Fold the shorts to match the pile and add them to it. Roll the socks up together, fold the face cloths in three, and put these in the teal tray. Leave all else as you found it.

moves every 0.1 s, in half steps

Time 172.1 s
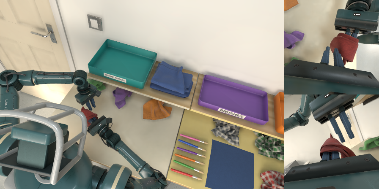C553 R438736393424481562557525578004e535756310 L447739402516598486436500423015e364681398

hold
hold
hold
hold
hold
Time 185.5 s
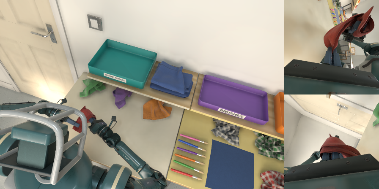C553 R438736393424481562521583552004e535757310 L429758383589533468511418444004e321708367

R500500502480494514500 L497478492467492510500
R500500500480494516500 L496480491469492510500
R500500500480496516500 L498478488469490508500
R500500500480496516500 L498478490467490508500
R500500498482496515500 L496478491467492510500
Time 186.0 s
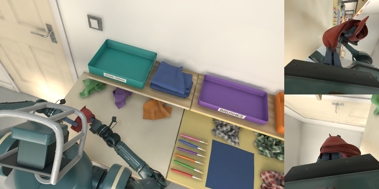C553 R438736393424481562507593537004e535757310 L428752380589531466522407472004e320705365

R500500500482496515500 L496478491467492510500
R500500500480494516500 L497478492469492510500
R500500500480494516500 L499478492469492510500
R500500500480496514500 L499478492467492510500
R500498500480496516500e490512492 L501474494467492510500
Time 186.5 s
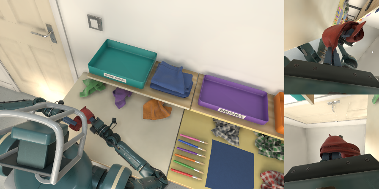C553 R438736393424481562492598520004e535757310 L427746378588530464533406502004e318703363

R500500500480496516500 L503472495469492510500e496486501
R502500502480496516500e507492507 L506472497469492510500
R500500498480494516500 L506470499468492512500
R500500500482494513500 L506470499468492512500
R500502500480494514500 L508470499470492512500
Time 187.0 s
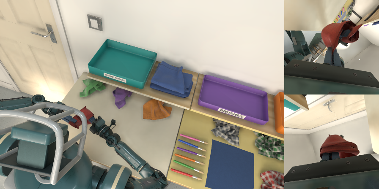C553 R438736393424481562477597502004e536756311 L429739378588529462541414531004e318700363

R500502500480496516500 L508470497468492512500
R500500500480496516500 L506468499468492512500
R500500500480496516500 L506468499469492510500
R500500500482496515500 L506470499469492510500
R500500500484496513500e500502500 L508470499468492512500
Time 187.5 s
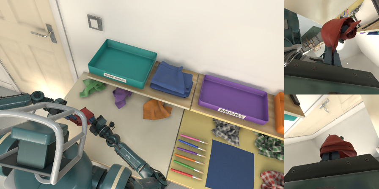C553 R438736393424481562464592484004e535757310 L431730377588527461546432556004e318699363

R500498500488496510500 L508470499468492512500
R500498500493498505500 L508470499468492512500
R500500500 L509470503470492512500
L514472508470492512500
L516476511470490512500
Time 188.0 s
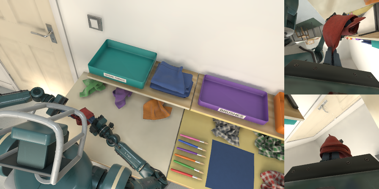C553 R438736393424481562460589479004e536756311 L433723378588526460548456576004e319698365

L517476513470490513500
L517476513468490514500
L517476513468492514500
L517478515470492512500
L517478513472492511500
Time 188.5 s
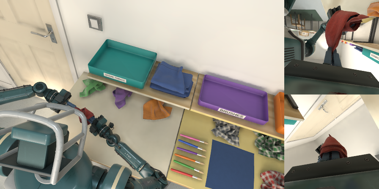C553 R438736393424481562460589479004e536756311 L438716382588526460544486588004e322697370

L514482512475492510500e511486514
L512484510481494509500e508488513
L507488507485496507500e508496509
L505494503491498504500
hold
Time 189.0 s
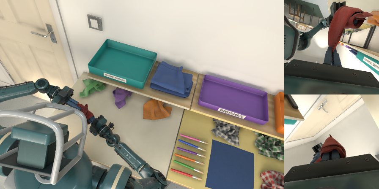C553 R438736393424481562460589479004e535756310 L440713384588526460540504591004e325696373

hold
hold
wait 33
L503500504494498503500
L506502509491496504500
L508504513485494507500e508510509
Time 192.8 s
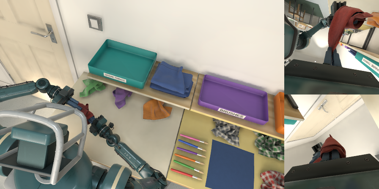C553 R438736393424481562460589479004e535756310 L441713385588526460539507592004e325696374

Re498502498 L509506517481492509500e508514511
L511506518479492510500e510514512
L512506520477492510500e513512514
L512508522478490512500e513512514
Re498502498 L514508522476490512500e515512514
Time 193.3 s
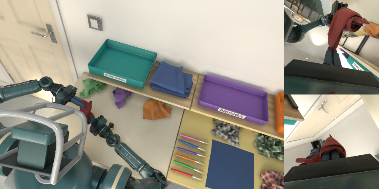C553 R438736393424481562460589478004e536756311 L444715390588527462531527591004e328699377

L514508520476490512500e515512514
L514508520476490512500
L512508522478490512500
L512510520477492510500
L509516519477492510500
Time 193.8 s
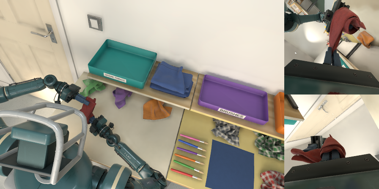C553 R438736393424481562460589479004e535757310 L448717395588529464519549585004e332701381

L507522517478490512500
L505526517480490512500
L503526518482490511500
L503526516480492512500
L504526513480492512500
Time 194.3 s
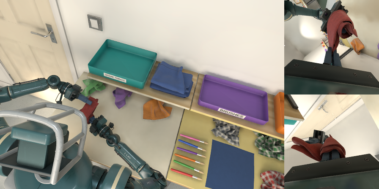C553 R438736393424481562460589478004e535757310 L449724400588532465506566575004e335701383

L504528513482492511500
L502528512484492511500
L497528509486492511500
L494530503489494508500
L492530499491496506500
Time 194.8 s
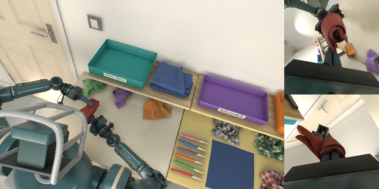C553 R438736393424481562460589478004e535757310 L449732402587536466494576565004e336702384

L492530499493496505500
L492528499493496507500
L489528498493498505500
L489526496494498503500
L489522494496498503500
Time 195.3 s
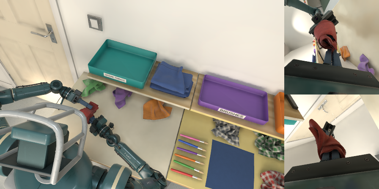C553 R438736393424481562460589478004e535757310 L446739401586537466489579560004e335704383

L491518496496498503500
L493514497
L496510499
hold
hold
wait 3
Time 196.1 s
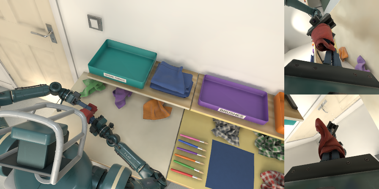C553 R438736393424481562460589478004e535757310 L445741400586537466488580558004e334705382

hold
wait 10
L500506500500500502510
L500508502500500502508
L498508502500500500500
L498506502500500500504
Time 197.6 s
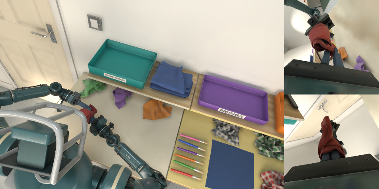C553 R438736393424481562460589478004e535757310 L445743401586537466488581558013e334705382

L499506504
L501504504
L500502502
hold
L494498501
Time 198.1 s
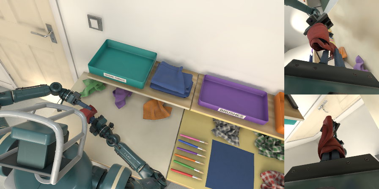C553 R438736393424481562460589478004e535757310 L445743402586538466487580558018e334705382

L487496504
L477490508
L472486511
L468484512
L468486512
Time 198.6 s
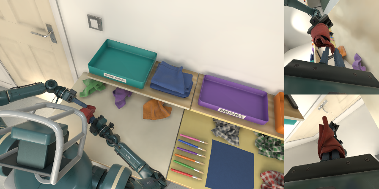C553 R438736393424481562460589479004e535757310 L438740404586538467487580558018e331704380

L468486512
L470486512e488488490
L475488510e490488492
L483492507
L491496504
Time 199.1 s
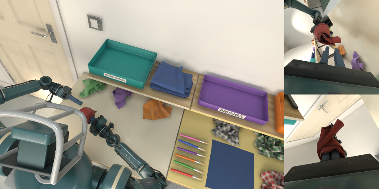C553 R438736393424481562460589478004e535757310 L431738407586538467487580558018e328702377

hold
L500500500
hold
hold
hold
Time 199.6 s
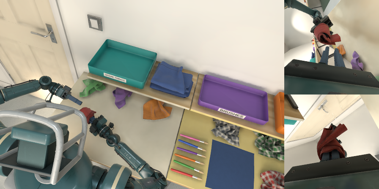C553 R438736393424481562460589478004e535757310 L431738407586538467487580558018e328702377

hold
hold
hold
hold
hold
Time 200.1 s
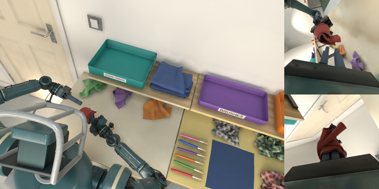C553 R438736393424481562460589478004e535757310 L431738407586538467487580558018e328702377

hold
hold
L500498498506506499503
L500494498510510500505
L502490498516516501500
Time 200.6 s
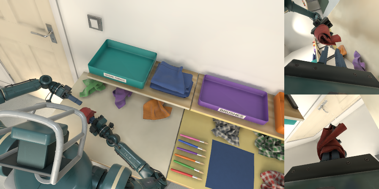C553 R438736393424481562460589478004e535757310 L431737406585540464490577563023e329702377

L501488494521520502504
L501486494523522504500
L501484494525524504505
L501486494527526503500
L499486494527526503504
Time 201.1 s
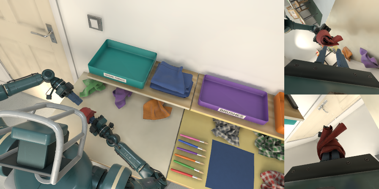C553 R438736393424481562460589478004e535757310 L431733405575551457504561579035e332699381

L499484494527526503500
L501484494527524503504
L499486496525524504500
L499484496525526504504
L499484496527526503500
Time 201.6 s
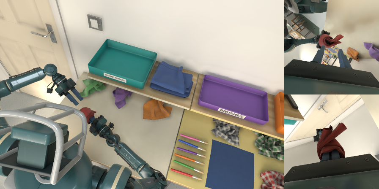C553 R438736393424481562460589478004e535757310 L431729404563563455523541588044e336697384

L501486496527526503504e514478512
L501486496527526503500
L499484496527526505504
L499484496527524503500
L500484498525524504504
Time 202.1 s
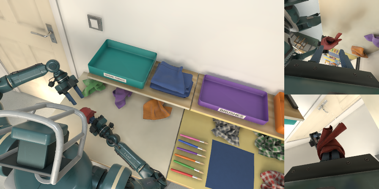C553 R438736393424481562460589479004e535757310 L431725403550576459543519588055e339692387

L500486498525526504500
L502484498527526503505
L501486496527526503500
L503488493525524506505
L506496489525516514500
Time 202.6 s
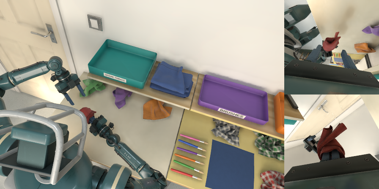C553 R438736393424481562460589478004e535757310 L432721402538587468562502578066e343688389

L512500486524506522506
L515504479523502528500
L516506477523500528505
L514506477521500527500
L513504481519500525503
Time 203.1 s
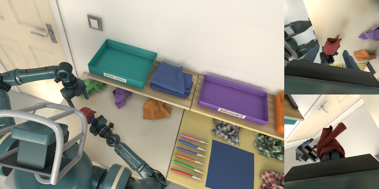C553 R438736393424481562460589479004e535757310 L435722397515598487564500577080e352680393

L512502486516500520500e538468509
L508502488511500514500
L503502493505500507500
hold
L500500500
